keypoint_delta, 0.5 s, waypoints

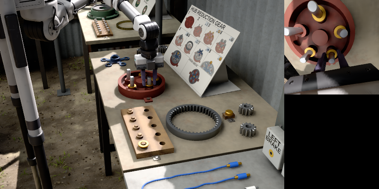R 21 672 1268, 1 100 0, 98 -1 19, 34. Base. Camera 726, -1 50 87, 100 1 0

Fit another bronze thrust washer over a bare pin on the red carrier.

R500511500509499502489500498 B500500500
